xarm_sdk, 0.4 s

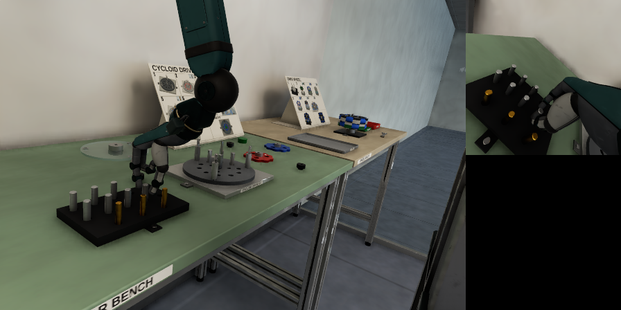R 437 88 49, 3 9 -100, 100 7 3, 11, tips 15 29 124, 15 65 126, 6 44 74. Base. Camera -18 490 297, 53 -81 -27, -81 -57 12
arm.set_servo_cartesian([437.4, 88.4, 48.8, 178.2, -4.9, 94.1])
arm.set_gripper_position(95)
arm.move_thumb(14.9, 28.7, 124.5)
arm.move_index(15.4, 64.9, 125.9)
arm.move_middle(6.2, 43.9, 74.0)
base.move(0.0, 0.0, 0.0)

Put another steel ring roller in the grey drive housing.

arm.set_servo_cartesian([437.5, 88.3, 48.9, 178.2, -4.8, 94.0])
arm.set_gripper_position(0)
arm.move_thumb(15.1, 37.4, 124.5)
arm.move_index(16.5, 52.6, 126.1)
arm.move_middle(6.6, 43.3, 73.5)
